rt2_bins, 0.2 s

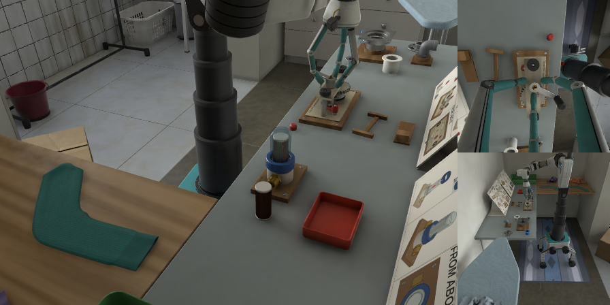R 385 -122 916, -7 4 -100, -81 58 8, 34, tips 0 -23 200, 20 12 199, -21 12 199. Base. Camera 543 -1125 1377, -34 76 -56, 92 38 -5

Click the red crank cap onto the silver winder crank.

0 128 128 129 128 128 128 205 128 128 128 128 128 128 128 128 128 128 128 128
